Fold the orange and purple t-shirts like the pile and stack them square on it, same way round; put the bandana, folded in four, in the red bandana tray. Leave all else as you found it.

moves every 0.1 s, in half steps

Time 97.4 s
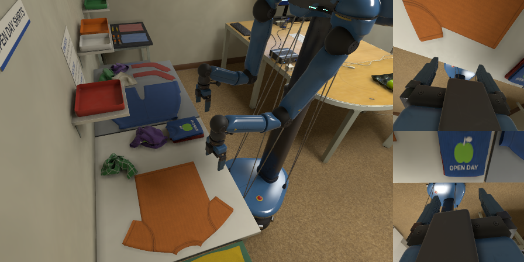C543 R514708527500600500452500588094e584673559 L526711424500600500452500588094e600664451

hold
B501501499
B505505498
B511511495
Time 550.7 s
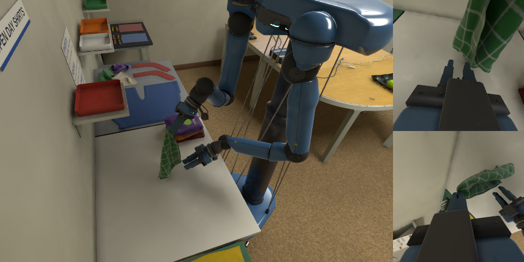C543 R477670431442573463541565564002e542676507 L490727432416547474471502596026e606675410

L496478528500480504500
L500478528500482504500
L502478524501486503500
L503482520501488503500
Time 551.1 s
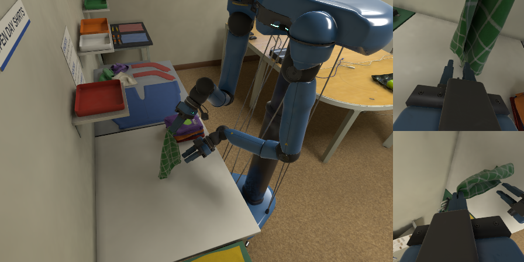C543 R477670431442573463541565564002e542676507 L490722438419545463459501591026e599677411

L502490513501492503500
hold
hold
L495502497
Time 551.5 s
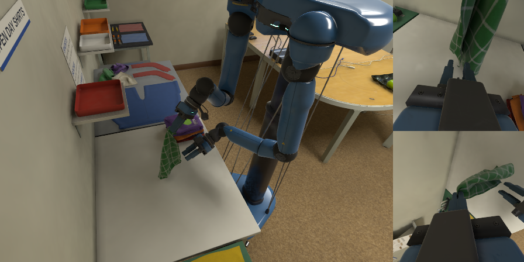C543 R477670431442573463541565564002e542676507 L490721439419544460455500589026e597677412

L489504496
L484506496
L481508494
L479508493
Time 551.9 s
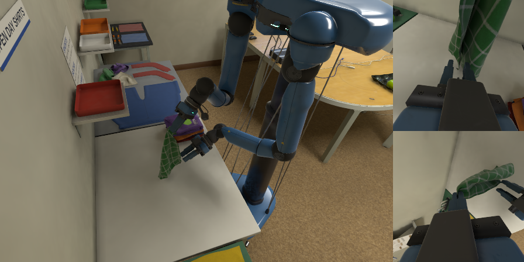C543 R477670431442573463541565564002e542676507 L487722438419544460455500590026e595677414

L482510492
L482510492
L482510492
L482510492
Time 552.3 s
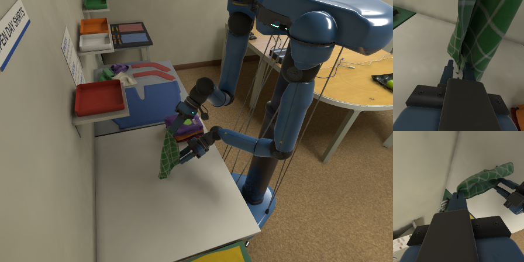C543 R477670431442573463541565564002e542676507 L482724436419544460455500590026e593678416

L483508490
L486508492
L490506494
L495502497
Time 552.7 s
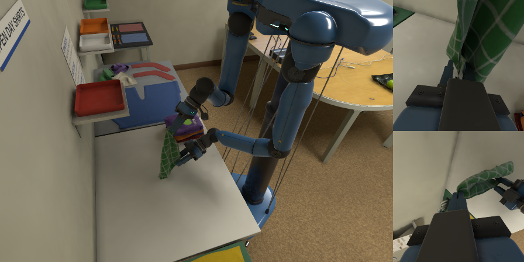C543 R477670431442573463541565564002e542676507 L479726435419544460455500590026e592678418

L499500497
hold
hold
L500500500500500500474
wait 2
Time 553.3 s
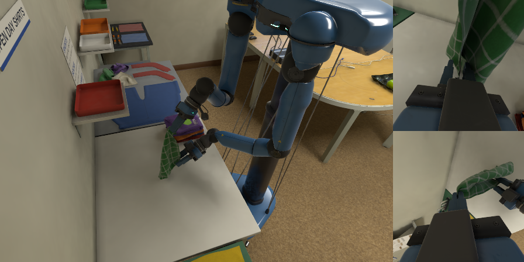C543 R477670431442573463541565564002e542676507 L479726434419544460456500590026e592678418

hold
hold
hold
hold
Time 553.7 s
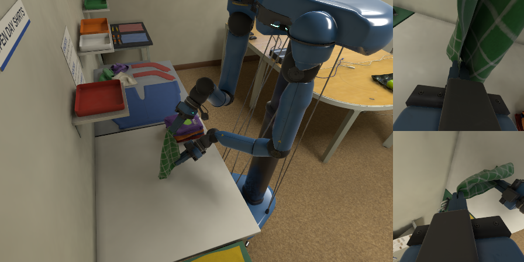C543 R477670431442573463541565564002e542676507 L479726434419544460456500590006e592678418

hold
hold
hold
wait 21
R489500496 L500498496502508497500
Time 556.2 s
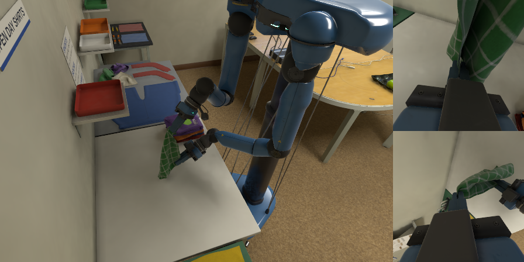C543 R477670431442573463541565564002e542676507 L479726434419544461456500590006e592678418

R476500493 L501498489505516491500
R469500490501498498500 L501496482505524487500
R464500487 L501494478505530487500
R462498486500498500500 L501490478505532487500
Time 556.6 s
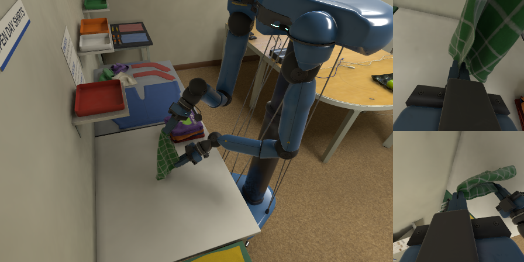C543 R470670429443574463541564565002e539675504 L479726430418553478474500597006e599677416

R466498488500498500500 L501490478503530486500
R466498490501498498500 L499488477500530484500
R469500490501496498500 L497486477497532485500
R472500493501496498500 L498486478494532485500
